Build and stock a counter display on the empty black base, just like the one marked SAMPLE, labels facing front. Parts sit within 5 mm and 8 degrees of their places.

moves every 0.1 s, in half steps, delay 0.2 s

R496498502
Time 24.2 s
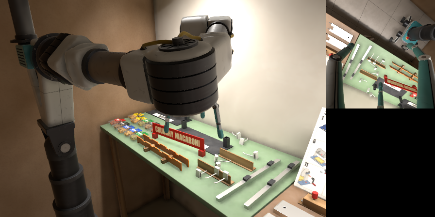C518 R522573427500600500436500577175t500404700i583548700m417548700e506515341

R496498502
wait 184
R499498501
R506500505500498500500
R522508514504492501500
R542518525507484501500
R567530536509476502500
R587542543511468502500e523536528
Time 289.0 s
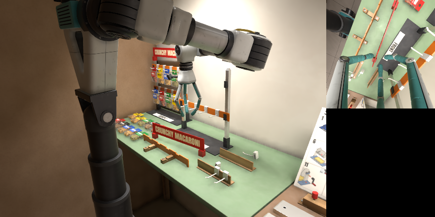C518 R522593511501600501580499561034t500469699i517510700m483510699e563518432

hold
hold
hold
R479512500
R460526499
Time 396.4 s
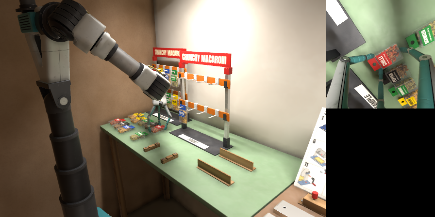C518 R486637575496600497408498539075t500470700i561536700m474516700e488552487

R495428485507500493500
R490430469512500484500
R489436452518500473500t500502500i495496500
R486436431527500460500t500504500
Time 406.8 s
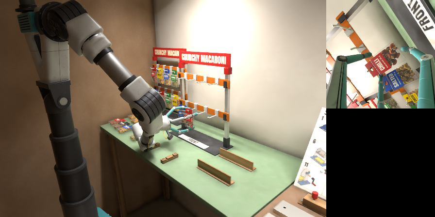C518 R531608544590493543463539584089t500462700i566539699m468519699e483558445

R488496487489486501500
R488496487487486499500
R488494487487488499500
R488494487489488498500
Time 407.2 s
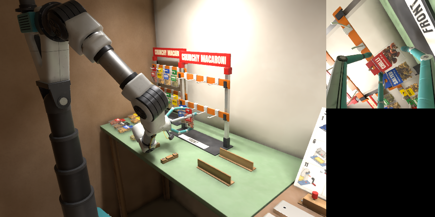C518 R529608544586495551456543579089t500462700i566539699m468519699e485555440

R488496487489488498500
R488496487490488499500e519470479
hold
hold
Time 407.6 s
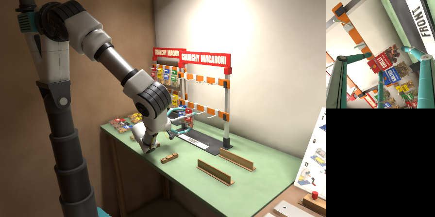C518 R527607542583498556451548573089t500462700i566539699m468519699e487551436

R496498499497498500500
hold
hold
hold
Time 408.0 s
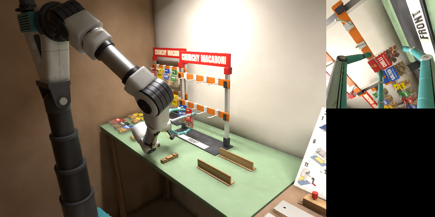C518 R527607541580500559449550570089t500462700i566539699m468519699e489549435

R494496497497494497500
R491498495494490495500
R493498493493486493500
R493498493494488495500
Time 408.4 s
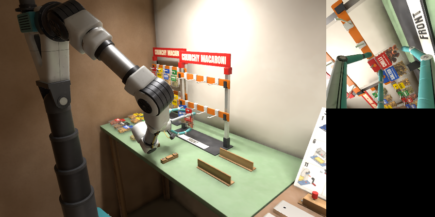C518 R526607541580500561448551568089t500462700i566539699m468519699e489548434

hold
hold
R494498500499498499500
hold
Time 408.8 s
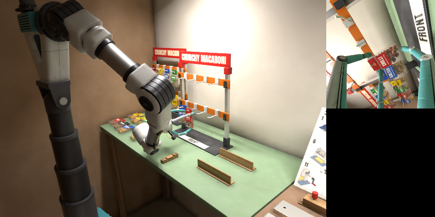C518 R525607540576500565445554564089t500462700i566539699m468519699e491546432

R497498500
hold
Rt500506500i493496501m505497501
Ri493495501
Rt500506500i494496501m505497500
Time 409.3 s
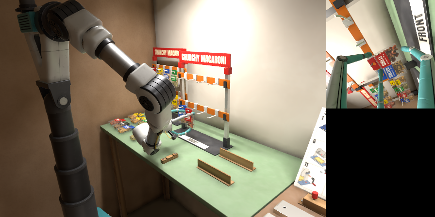C518 R525608540576500566445555563088t500462700i566539699m468519699e491546432

Rt500506500i496497500m506496500
Rt500506500i495497500m507496499
Rt500507499i493496500m507495498
Rt500509498i492495501m508495498
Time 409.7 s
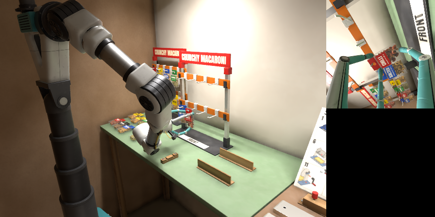C518 R525607540576500565445555563076t500468700i561535700m472516700e491545432

Rt500509498
Rt500509498i492495501m508496498
Rt500509498
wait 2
R500496503501502501500
